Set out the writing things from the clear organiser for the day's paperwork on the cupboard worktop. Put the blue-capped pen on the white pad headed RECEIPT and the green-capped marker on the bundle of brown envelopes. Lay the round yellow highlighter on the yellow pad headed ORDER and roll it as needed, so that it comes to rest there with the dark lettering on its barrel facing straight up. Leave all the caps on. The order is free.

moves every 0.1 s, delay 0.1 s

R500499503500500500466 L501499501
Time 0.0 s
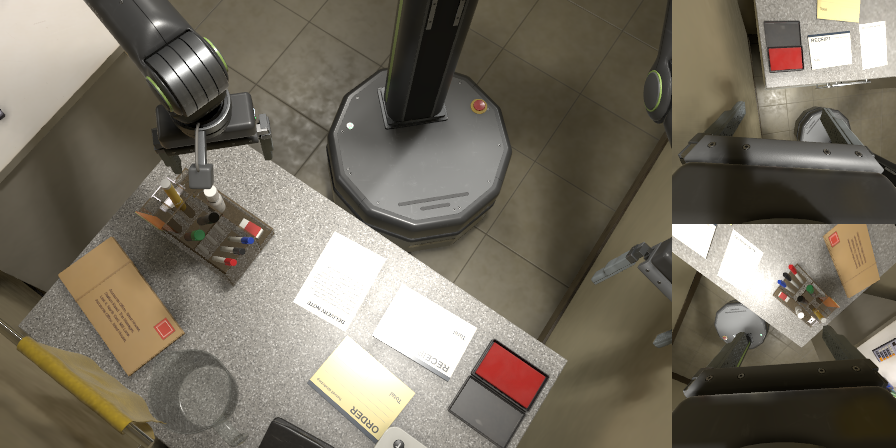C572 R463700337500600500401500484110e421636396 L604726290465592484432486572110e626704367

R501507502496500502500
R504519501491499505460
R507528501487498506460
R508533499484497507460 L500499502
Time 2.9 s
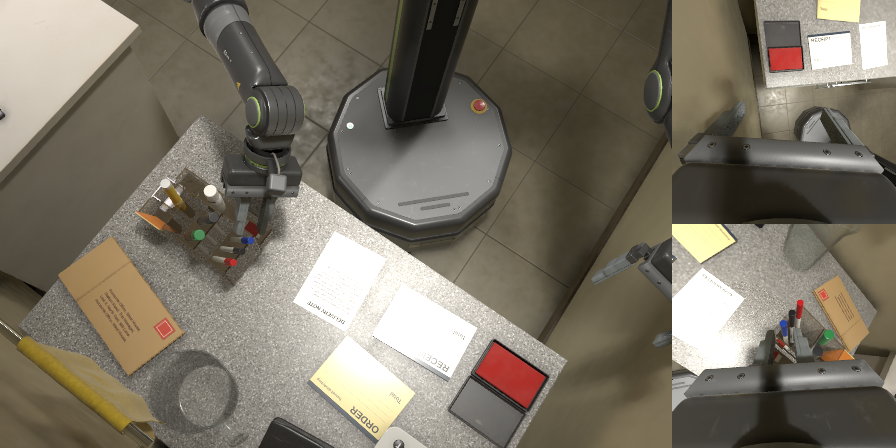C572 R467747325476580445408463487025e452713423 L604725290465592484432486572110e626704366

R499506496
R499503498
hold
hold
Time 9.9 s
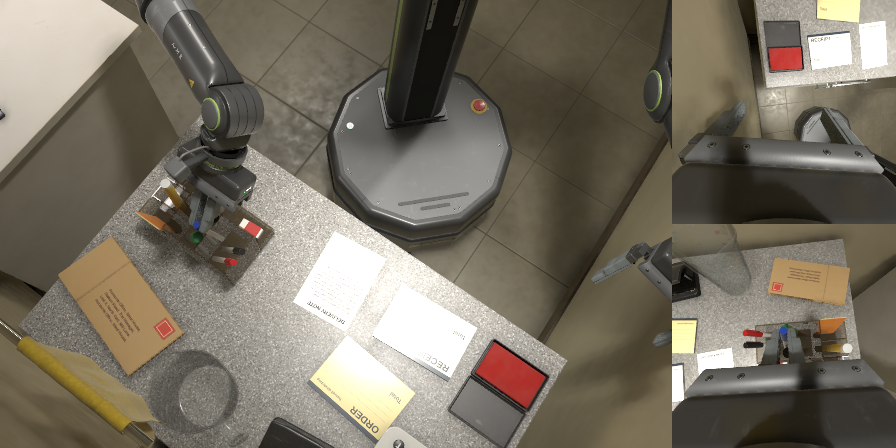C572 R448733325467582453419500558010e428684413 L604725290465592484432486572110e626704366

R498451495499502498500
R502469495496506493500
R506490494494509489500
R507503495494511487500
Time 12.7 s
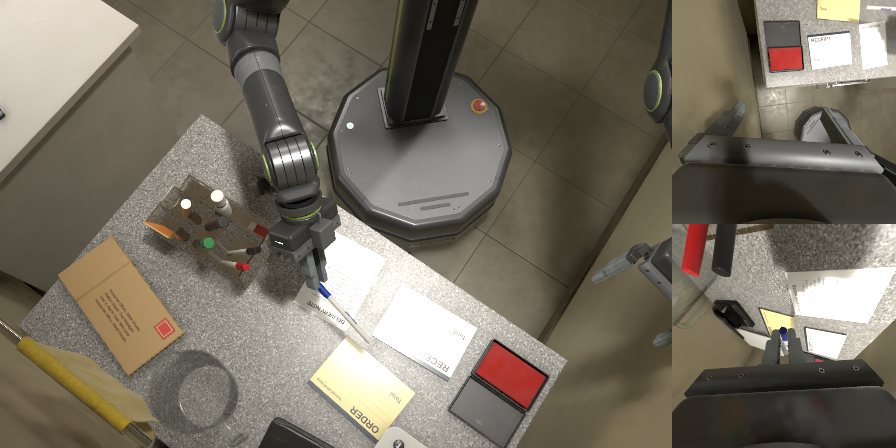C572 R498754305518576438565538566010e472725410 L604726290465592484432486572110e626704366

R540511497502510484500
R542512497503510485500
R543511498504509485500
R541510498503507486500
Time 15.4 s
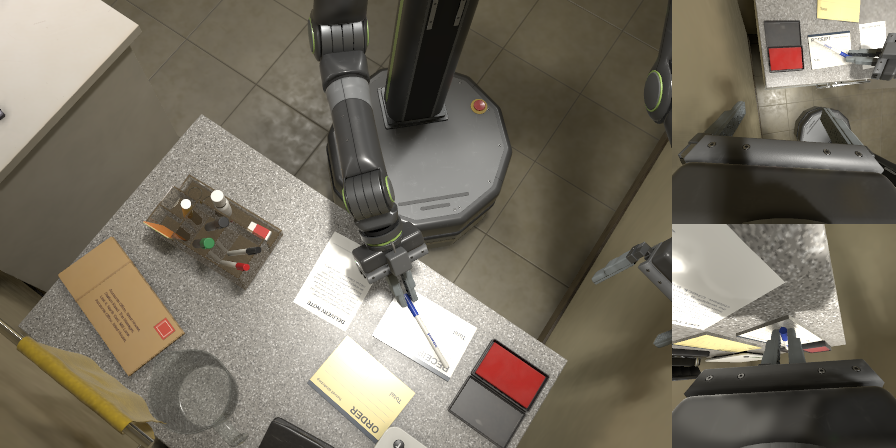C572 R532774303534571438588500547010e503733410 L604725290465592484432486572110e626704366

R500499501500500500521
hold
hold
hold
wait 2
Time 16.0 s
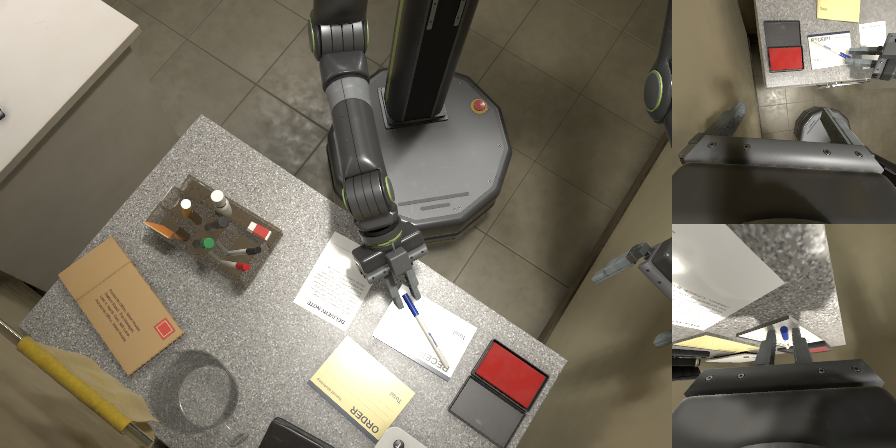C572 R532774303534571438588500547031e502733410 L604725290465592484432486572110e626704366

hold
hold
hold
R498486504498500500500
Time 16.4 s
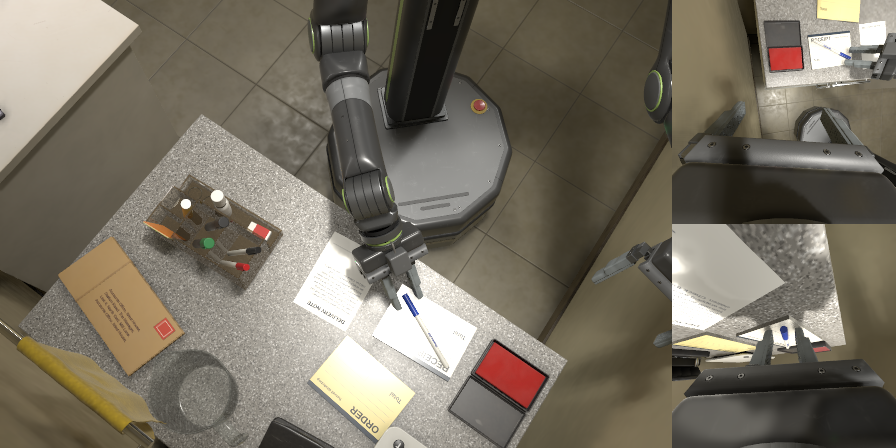C572 R532774303534571438588500547031e502733410 L604725290465592484432486572110e626704366

R494473508496499499500
R486466511493497499500
R477464512490494500500
R466469513491491502500
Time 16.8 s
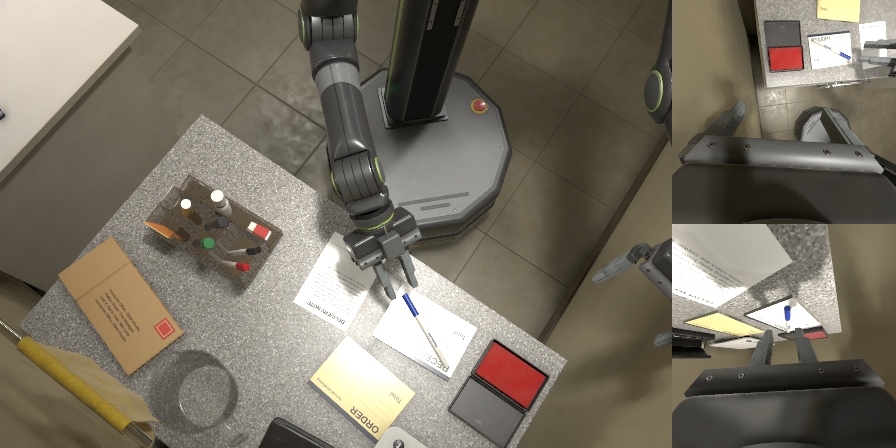C572 R526760307537564433586505551031e494732416 L604725290464592484432486572110e626704366

R458476513493488504500
R455481512495486505500
R454483512497486507500
R453484513499488508500
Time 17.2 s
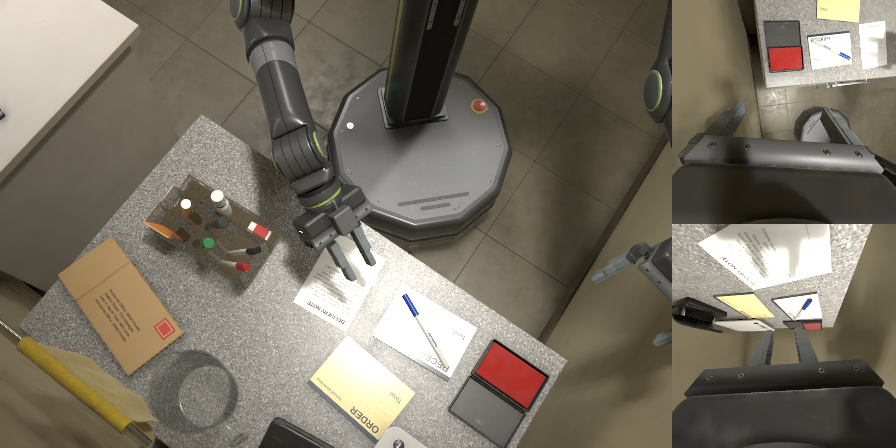C572 R506751312545562436573516567031e464721418 L604725290465592484432486572110e626704366

R453485513501488508500
R454485514502489507500
R453485514504491507500
R452485513506493507500
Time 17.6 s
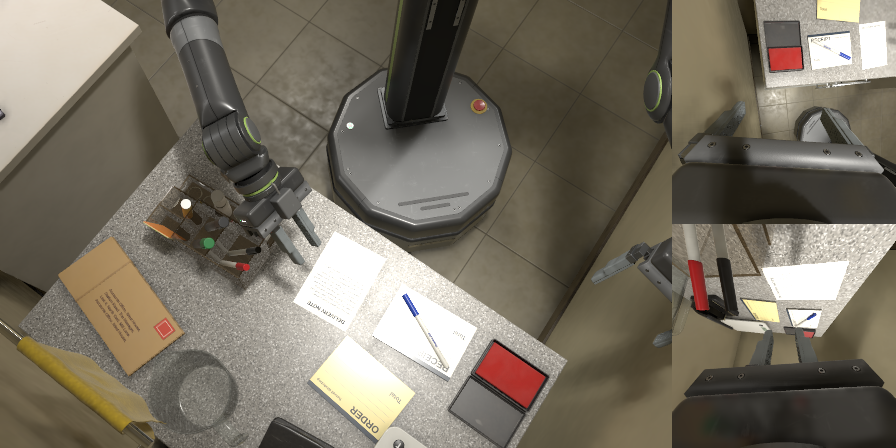C572 R485744318547570446559520578031e438699418 L604725290465592484432486572110e626704366

R452486513507495507500
R452486514507497507500
R452485514508498506500
R455486513508500505500
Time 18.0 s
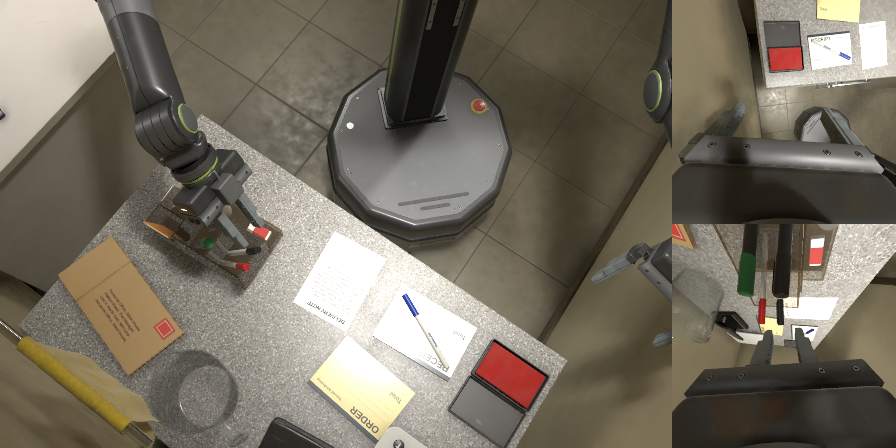C572 R463738324543580458552516584031e423672415 L604725290465592484432486572110e626704366

R457488512508502505500
R461491511507504503500
R466495509506506501500
R480503504502509496500
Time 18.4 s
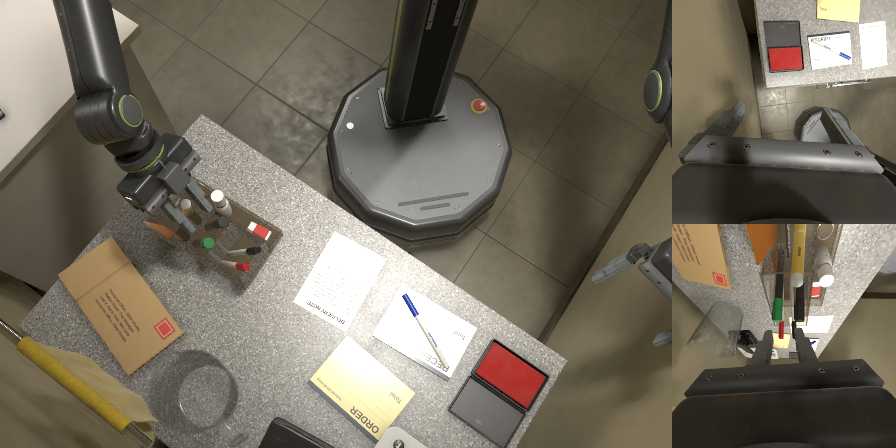C572 R445735328537586465556509582031e420654413 L604726290465592484432486572110e626704366

R494509500499510491500
R500507500498507493500
hold
hold
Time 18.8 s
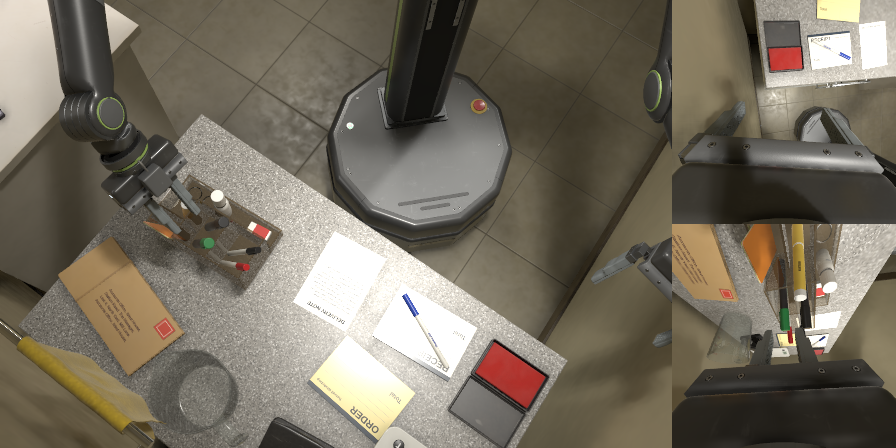C572 R443738327541582459565505576031e420659415 L604725290465592484432486572110e626704366

hold
hold
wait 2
R501498503
hold
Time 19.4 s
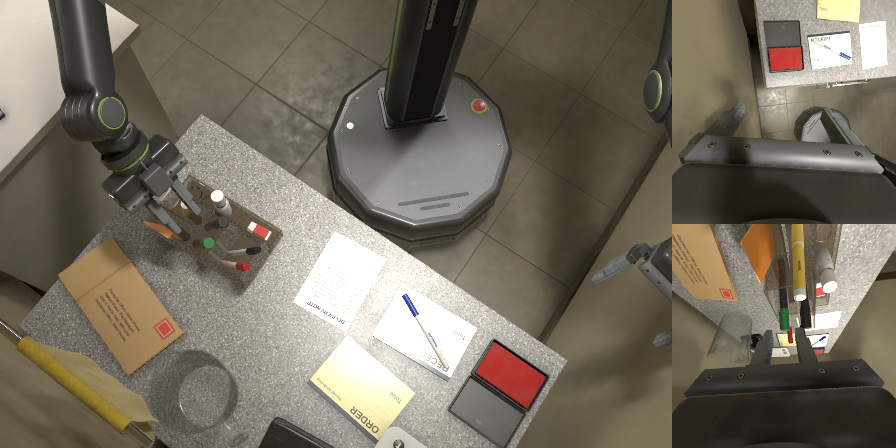C572 R444738327541582459565505576031e420658415 L604725290465592484432486572110e626704366

hold
hold
R507509496500500499500
R513519491
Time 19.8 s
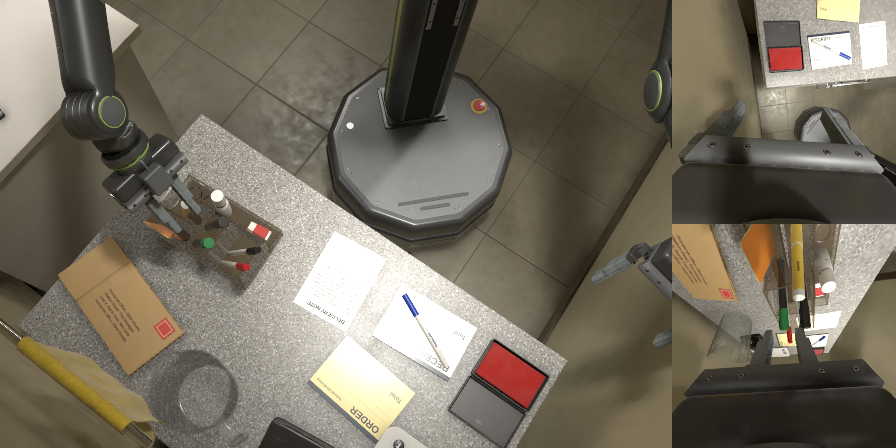C572 R444738327541582460565505576031e421662416 L604725290465592484432486572110e626704366

R513521490
R511518492
R509513494
R506509496
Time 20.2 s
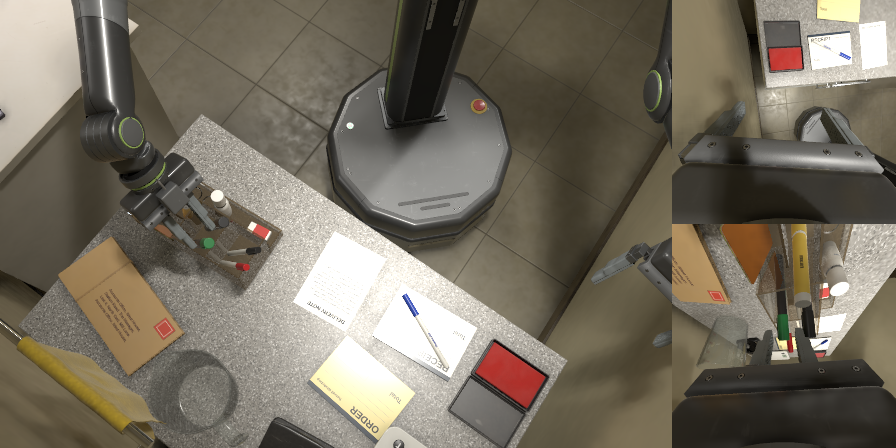C572 R449747323542581460565504576031e426679415 L604726290465592484432486572110e626704366

R504504499
hold
hold
R500499501500500500480
hold
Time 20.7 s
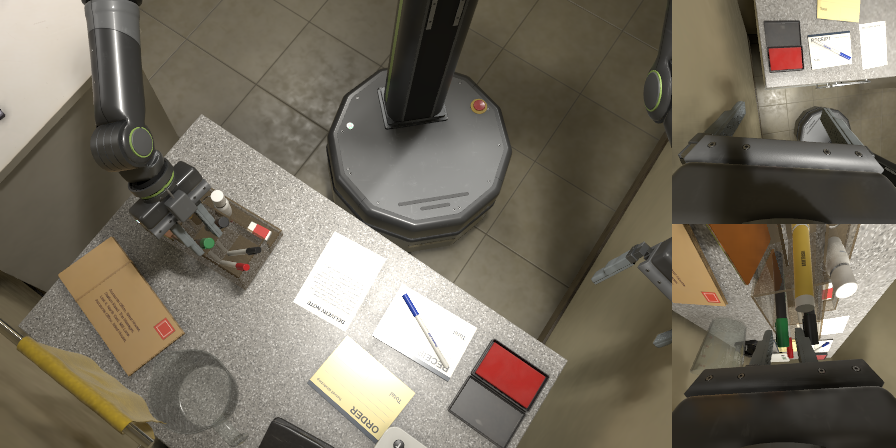C572 R450749322541582460565505576031e427681414 L604725290465592484432486572110e626704366

R501499501
hold
hold
hold
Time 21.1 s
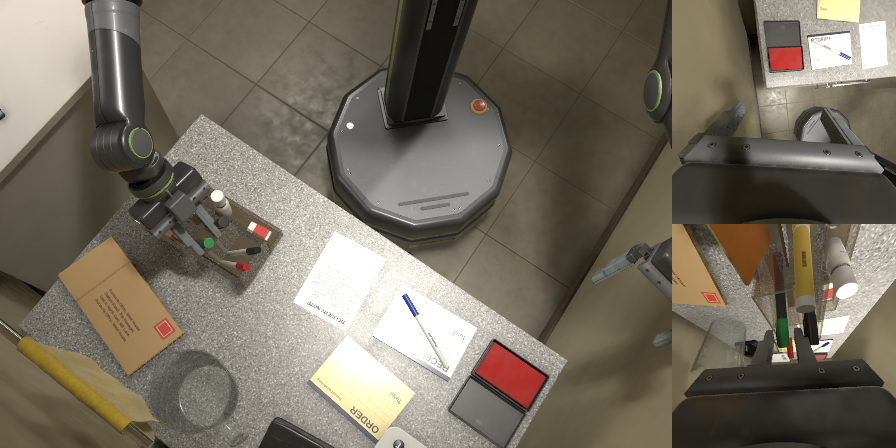C572 R450750322541582460565504576017e427681414 L604726290465592484432486572110e626704366

hold
hold
R501499501500500500494
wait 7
R504488499
R507475497
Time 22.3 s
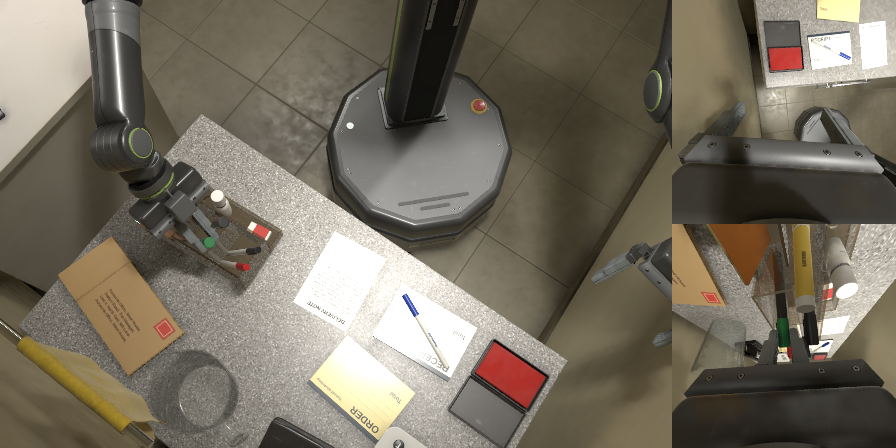C572 R451748321542582460565504576016e426680414 L604725290465592484432486572110e626704366

R509464496
R510457495
R511452494
R510452494500498502500
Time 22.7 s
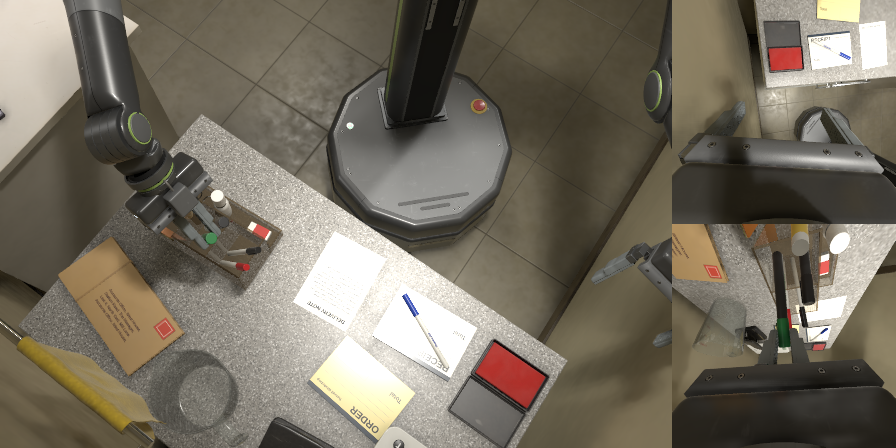C572 R455730318541582460565504576016e421662410 L604725290465592484432486572110e626704366

R505463496498494506500
R499475497496489510500
R492487499495487511500
R487495500495486511500
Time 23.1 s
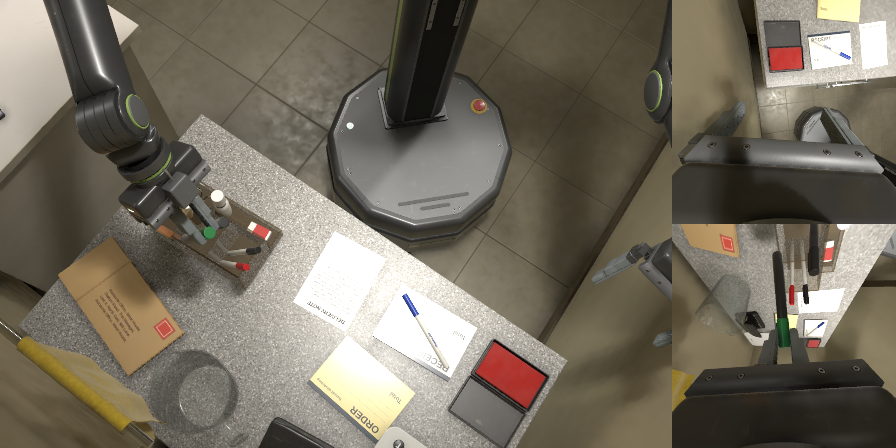C572 R455718316536585462552516584016e420646405 L604726290465592484432486572110e626704366

R486501501494486510500
R486505502494485509500
R487507503494485508500
R488507502493485508500
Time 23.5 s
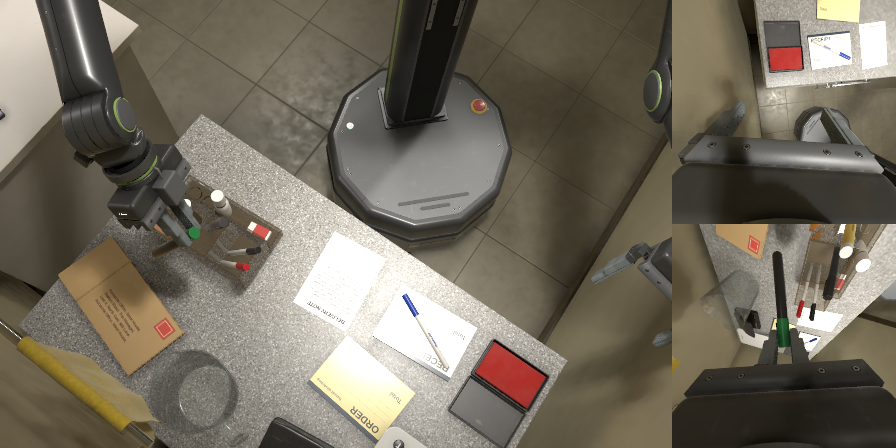C572 R448721316533586462529530591016e420648405 L604725290465592484432486572110e626704367

R489508503493485508500
R488509503493485508500
R488509502493485509500
R488509502494485509500
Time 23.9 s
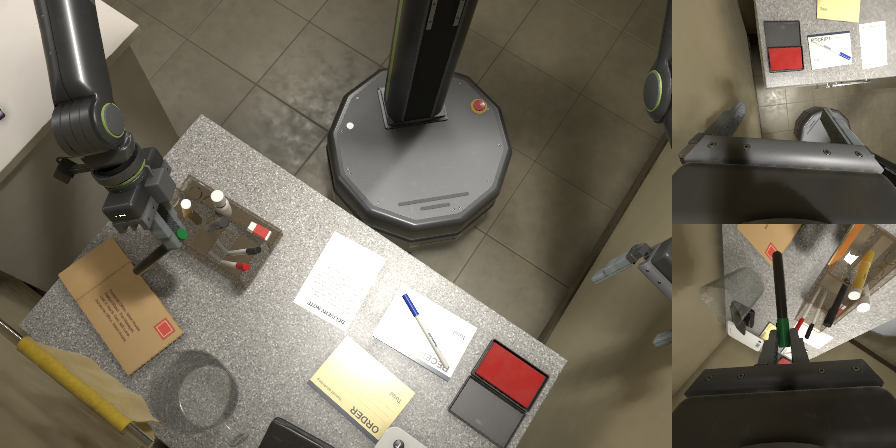C572 R443725316531586460503541591016e420652407 L604725290465592484432486572110e626704367

R488508502494485508500
R488508502494485508500
R488508502493485509500
R489509502493485509500
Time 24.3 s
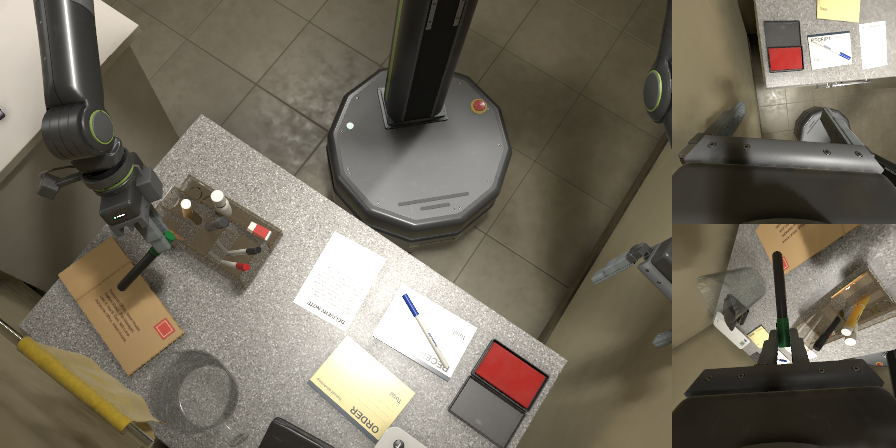C572 R437730316529586459476548584016e420657408 L604726290465592484432486572110e626704367

R488509502494485509500
R488508502494485508500
R488508502494485509500
R488509502494486509500
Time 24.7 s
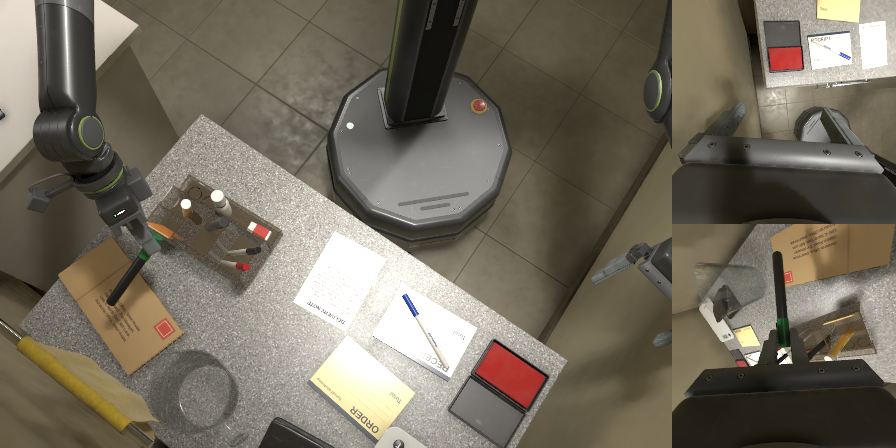C572 R431734316528586457451551571016e421662409 L604725290465592484432486572110e626704366

R488509502494485509500
R488509502494485509500
R488509502495485509500
R488508502495485510500
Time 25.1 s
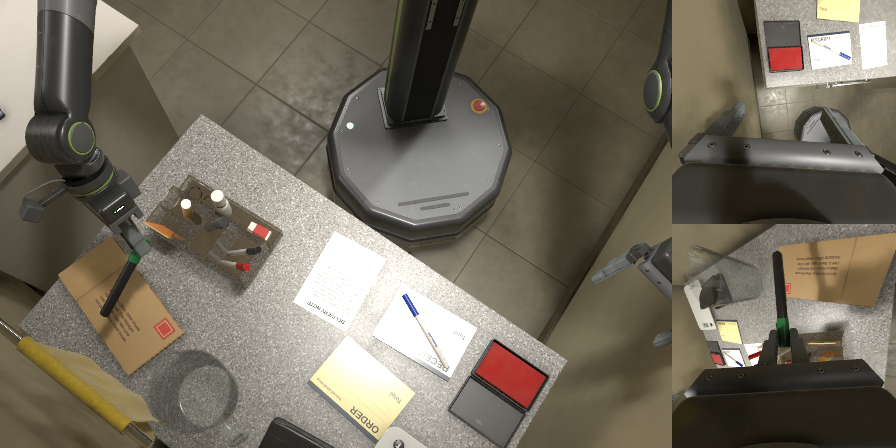C572 R425739316526586456430548553016e422667409 L604725290465592484432486572110e626704367

R488509502495485510500
R488509502495485510500
R488509502495486510500
R488509501495486510500
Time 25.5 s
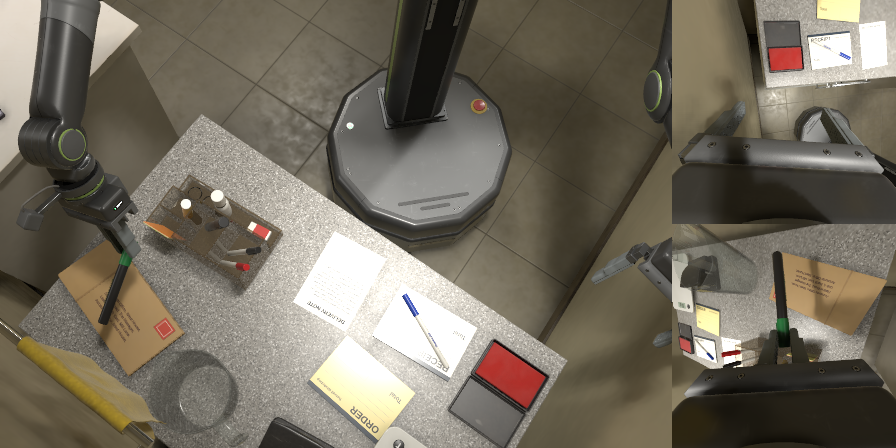C572 R420744317523587456413539531016e423672409 L604725290465592484432486572110e626704367

R488509501495485509500
R488509502495485509500
R488509502495485510500
R488509502496485510500
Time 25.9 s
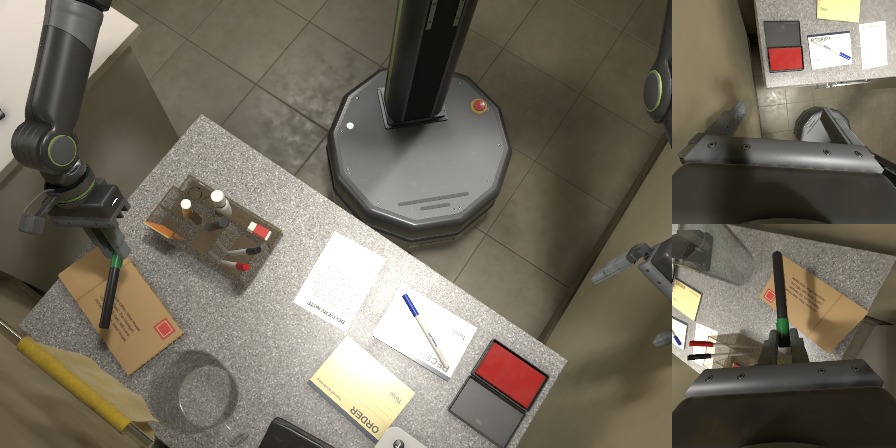C572 R414749317521586454404527507016e425676408 L604725290465592484432486572110e626704367

R487509502496485510500
R488510502496485511500
R488511501496485511500
R488511501496485510500
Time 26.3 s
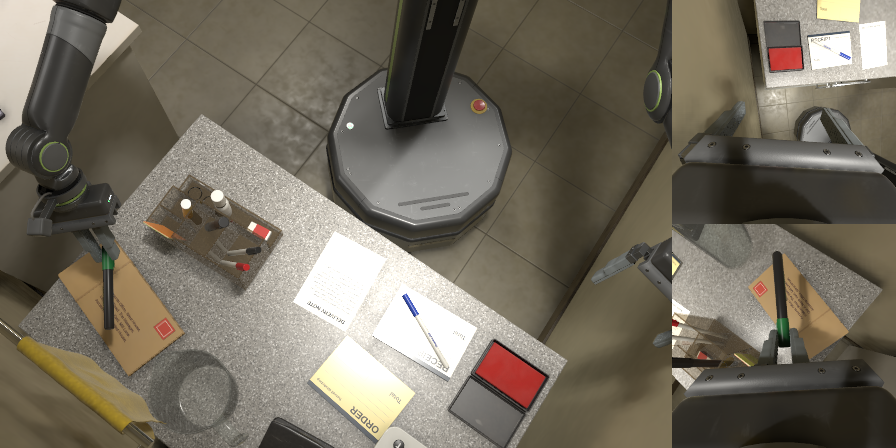C572 R408754317518587454402512483016e427681405 L604725290465592484432486572110e626704367

R488514501496486510500
R488516502497487509500
R491520502498494505500
R495521501499501500500
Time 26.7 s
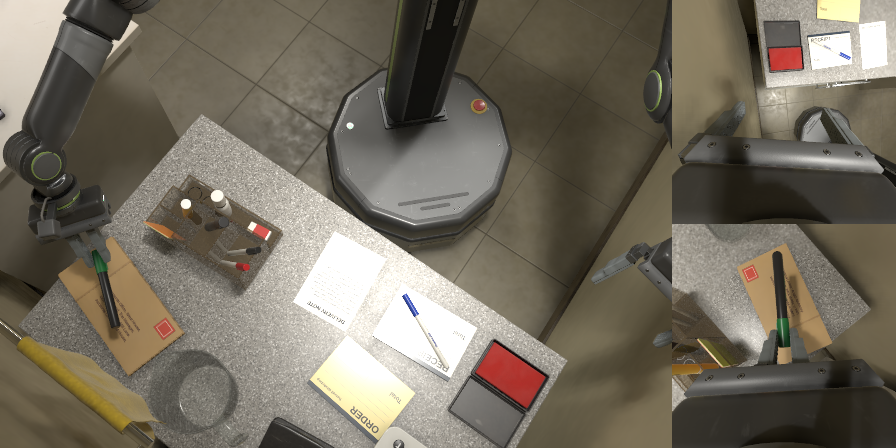C572 R403762317516587453406500466016e431687401 L604725290465592484432486572110e626704367

R499513501
hold
R501498502
hold
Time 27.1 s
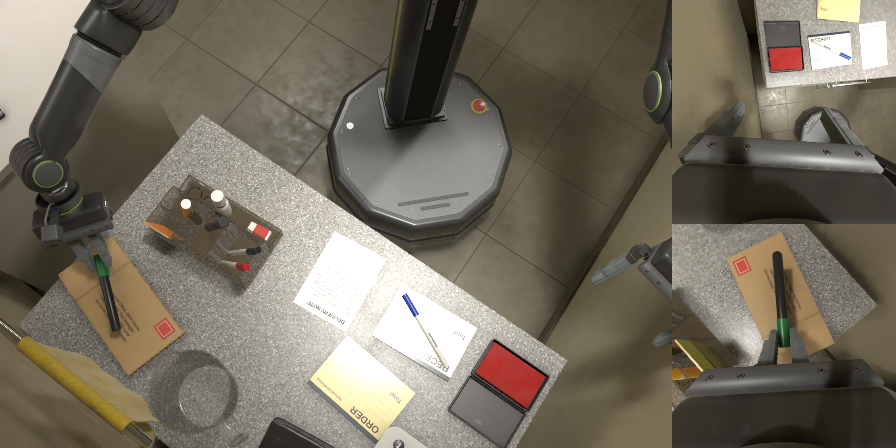C572 R402766317516587453405500468016e433689399 L604725290465592484432486572110e627704367

hold
hold
R501505501
R501511502
R501511502
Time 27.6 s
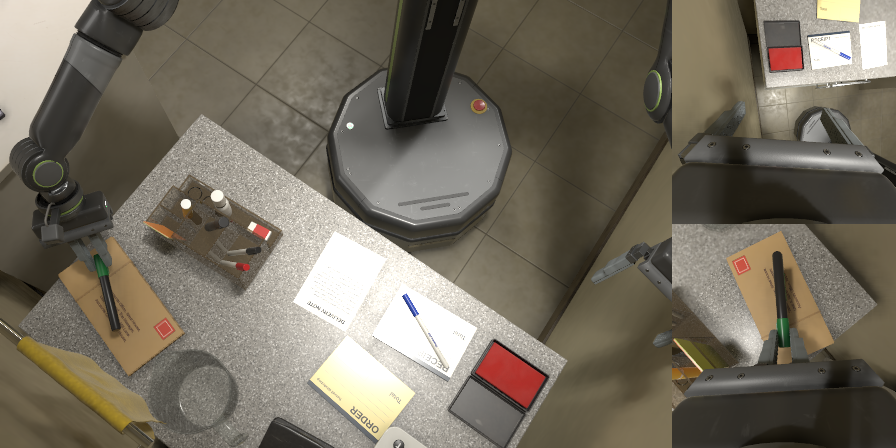C572 R402768317517587453405501468016e434691397 L604725290465592484432486572110e626704367

R500509501
R501506501
R502504502
hold
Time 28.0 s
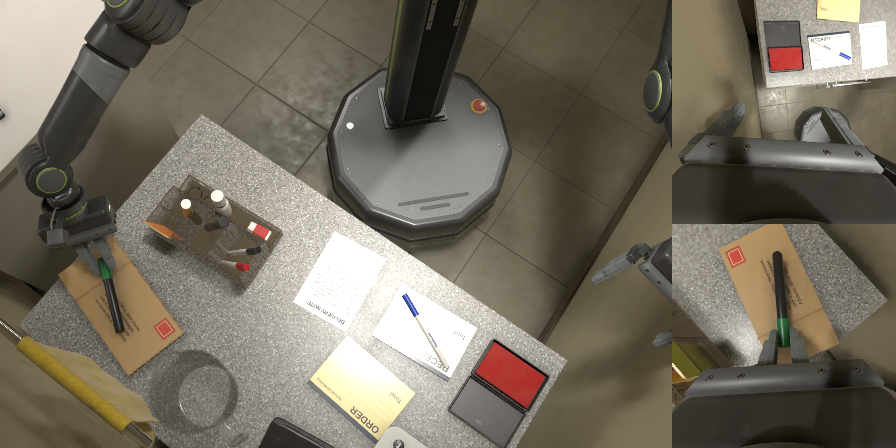C572 R402772317517586453405501468016e436693394 L604725290465592484432486572110e626704367

R501500502
hold
hold
R501500501500500500510
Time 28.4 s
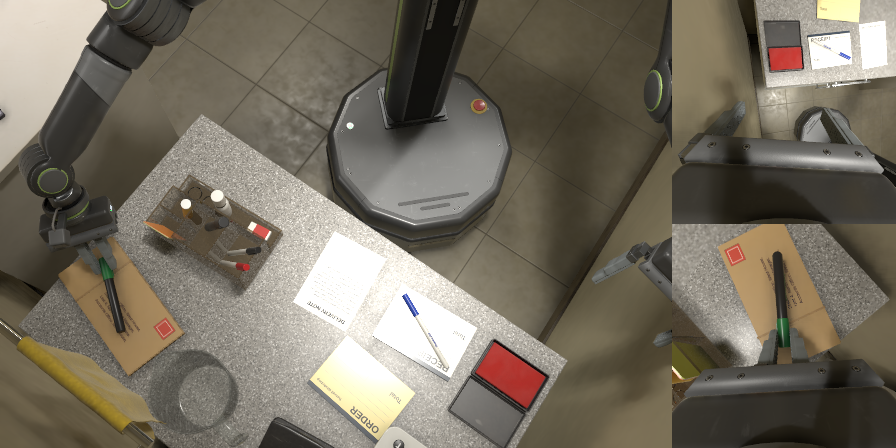C572 R402772317516586453405500468016e436693394 L604726290465592484432486572110e626704367

hold
hold
hold
R501499501
hold
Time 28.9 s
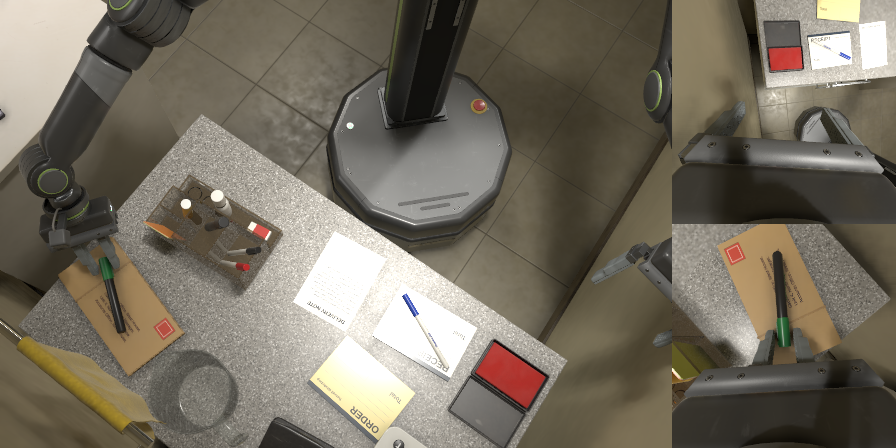C572 R402772317517586453405500468026e436693394 L604726290465592484432486572110e626704366

hold
hold
R500487504
R500474507500498500500
R504466511499493500500
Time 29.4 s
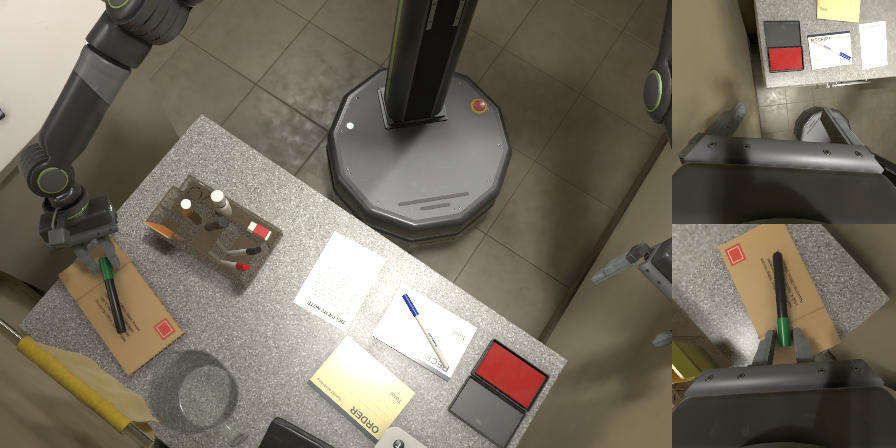C572 R402769318517587453405500468026e433690398 L604726290465592484432486572110e626704366

R510463515499488499500
R517464519500485499500
R523467521500484499500
R527470523500484498500
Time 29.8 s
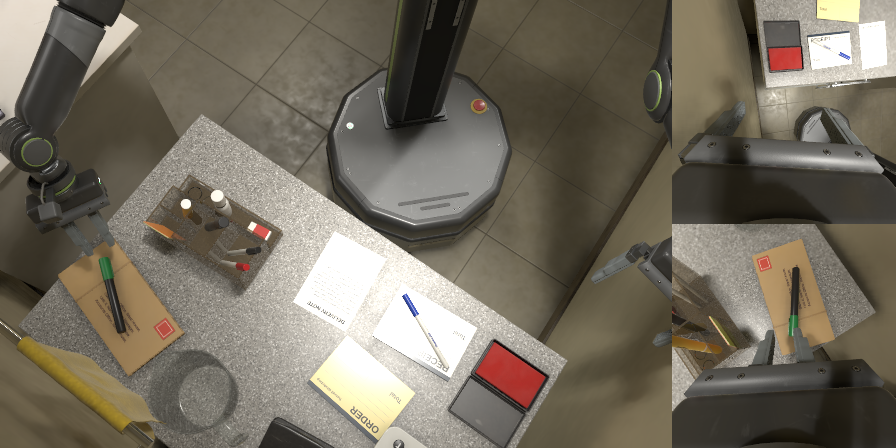C572 R407754325526586456413501450026e425676410 L604725290465592484432486572110e627704367

R529473525500483498500
R529474525500483498500
R529474524499483498500
R528477523499484497500
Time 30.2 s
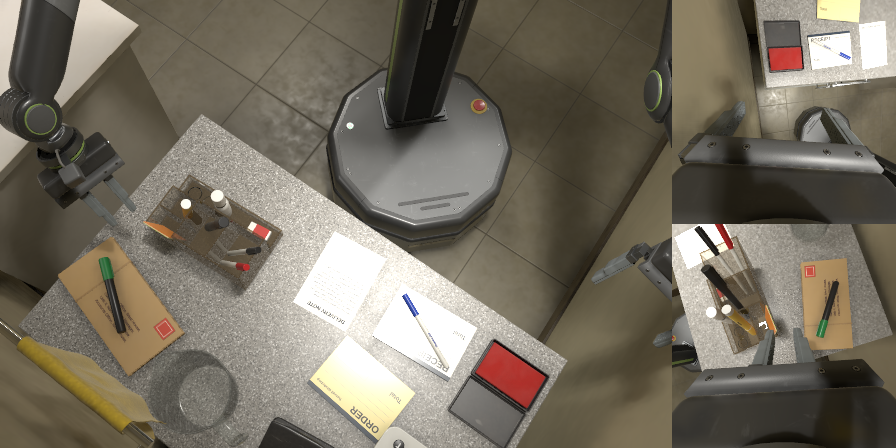C572 R419742335538586465428503430026e420657416 L604725290465592484432486572110e627704366

R527482521498486496500
R524494516498488495500
R519504510498490495500
R511504505499493497500
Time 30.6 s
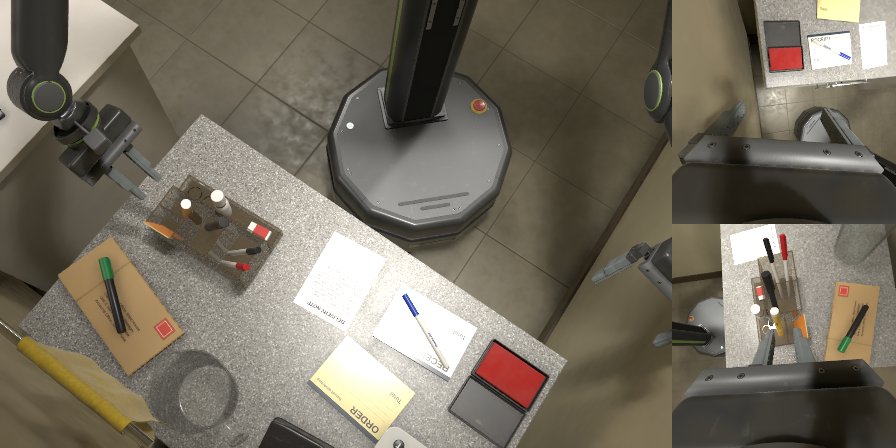C572 R431738342549582472444505417026e419652417 L604726290465592484432486572110e627704366

hold
hold
hold
hold
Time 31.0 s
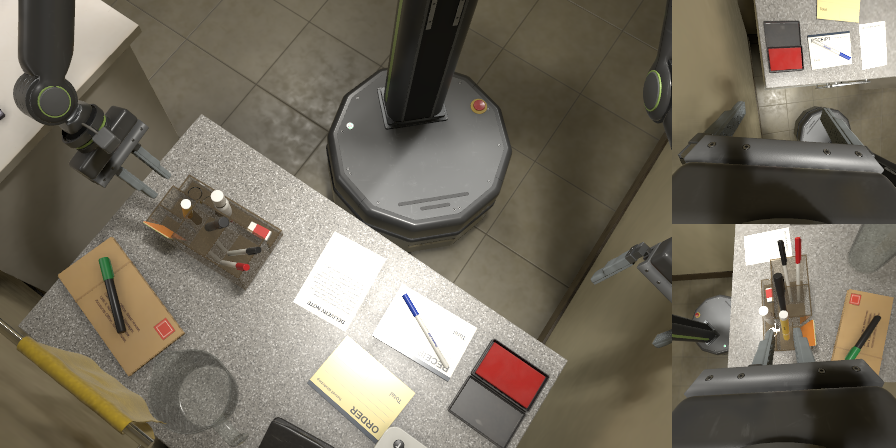C572 R432739343552581473448505415026e419654417 L604725290465592484432486572110e627704366

R501499502
R505504500
R512513496499501499500
R515519493
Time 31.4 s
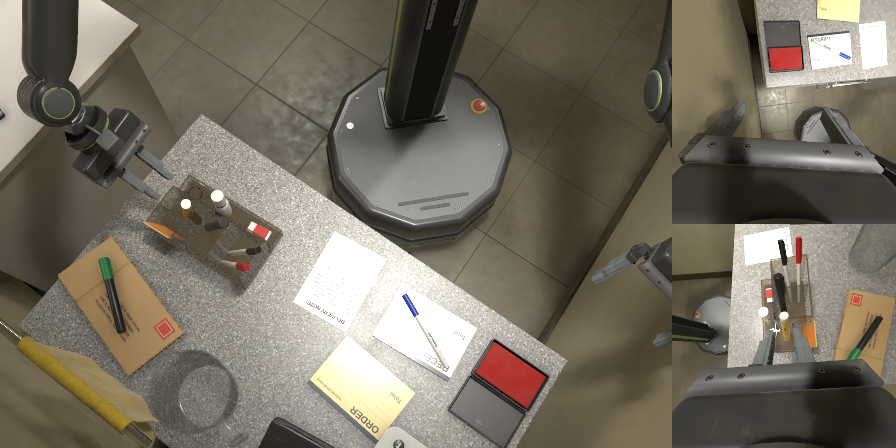C572 R434742342552581473448505415026e420659418 L604725290465592484432486572110e627704366

R514519494
R512515495
R510511497
R506506499
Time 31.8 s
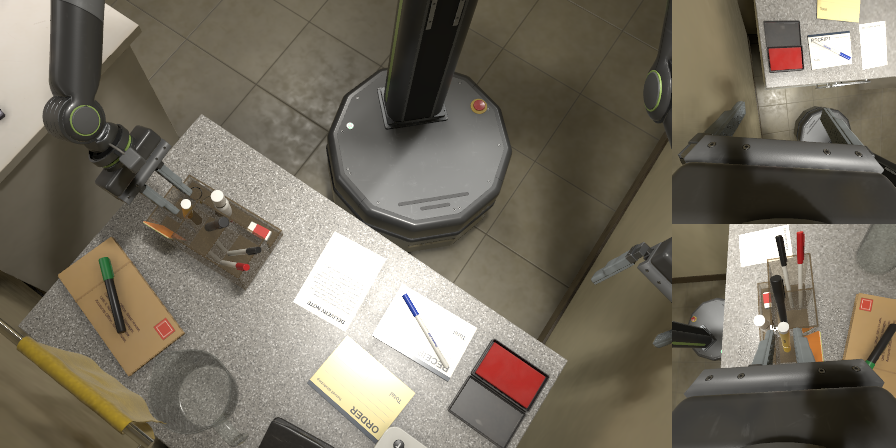C572 R439750339552581472447505415026e423671418 L604725290465592484432486572110e626704366

hold
R501499501
R501499501500500500484
hold
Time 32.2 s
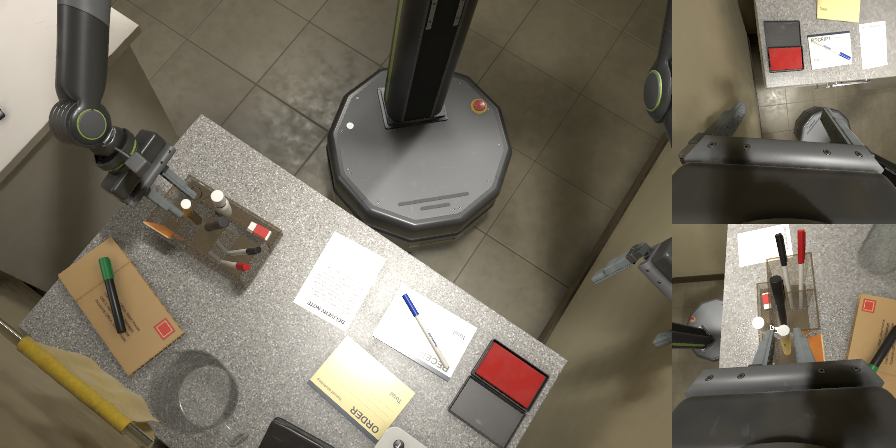C572 R440750338552581473447505415026e423672418 L604725290465592484432486572110e627704366

R501499502
hold
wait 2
R500499501500500500495
R500499501500500500504
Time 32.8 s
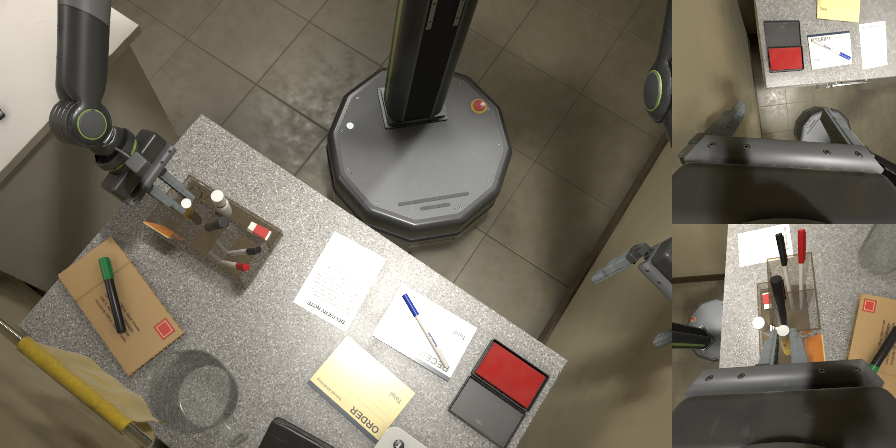C572 R440750338552581473447505415015e423672418 L604725290465592484432486572110e626704366

R501499501
hold
hold
R502488500500499500500
R504475499500497500500
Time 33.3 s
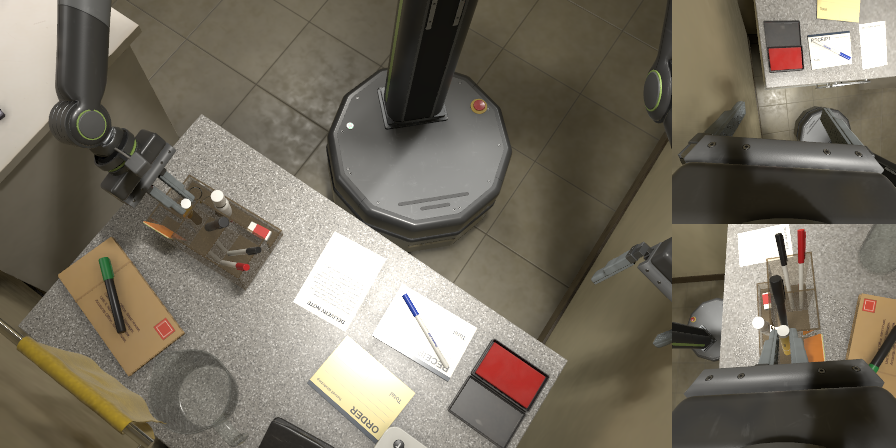C572 R440750338552581473447506415015e423671418 L604725290465592484432486572110e626704366

R505467498501491499500
R505464498503486497500
R504465498503483497500
R505468498503482497500
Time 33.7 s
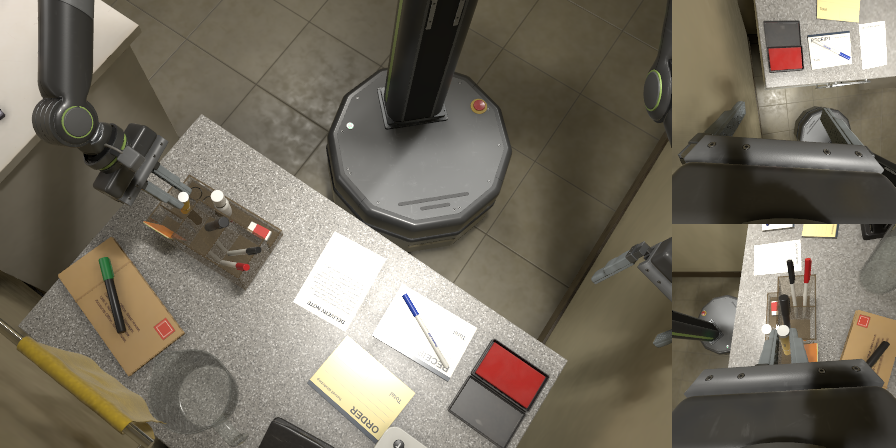C572 R442736337558580484462509408015e421661411 L604725290465592484432486572110e627704366

R505469498503482498500
R506469498502482499500
R508474496499483502500
R510480495496484505500
